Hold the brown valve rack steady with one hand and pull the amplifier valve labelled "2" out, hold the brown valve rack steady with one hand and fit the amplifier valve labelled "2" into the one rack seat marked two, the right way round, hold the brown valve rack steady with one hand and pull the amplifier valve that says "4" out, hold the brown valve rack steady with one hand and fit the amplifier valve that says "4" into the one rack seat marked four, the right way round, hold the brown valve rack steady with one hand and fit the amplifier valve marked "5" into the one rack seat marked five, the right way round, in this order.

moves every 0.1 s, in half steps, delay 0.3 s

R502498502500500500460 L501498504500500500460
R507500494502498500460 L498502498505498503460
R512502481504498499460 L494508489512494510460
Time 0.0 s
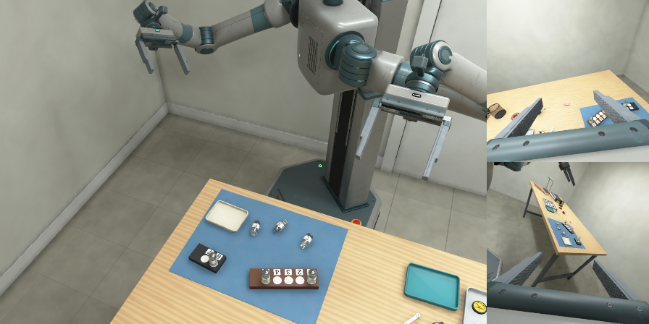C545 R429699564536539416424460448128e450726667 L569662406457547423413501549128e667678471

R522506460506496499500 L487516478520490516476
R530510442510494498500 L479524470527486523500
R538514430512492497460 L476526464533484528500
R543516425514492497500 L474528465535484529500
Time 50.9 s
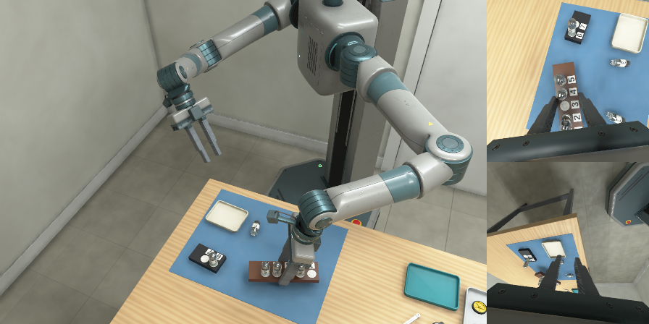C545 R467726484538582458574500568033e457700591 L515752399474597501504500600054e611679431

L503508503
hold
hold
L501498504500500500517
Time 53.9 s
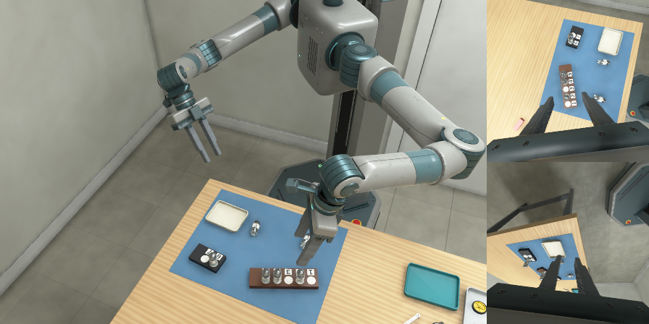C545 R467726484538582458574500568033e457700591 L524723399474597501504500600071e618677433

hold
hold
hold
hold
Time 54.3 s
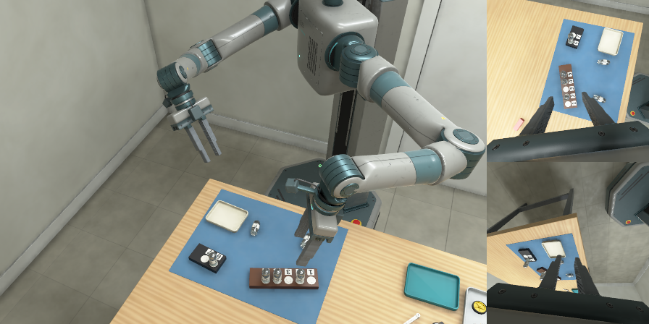C545 R467726484538582458574500568033e457700591 L524723399474597501504500600071e618677433

done
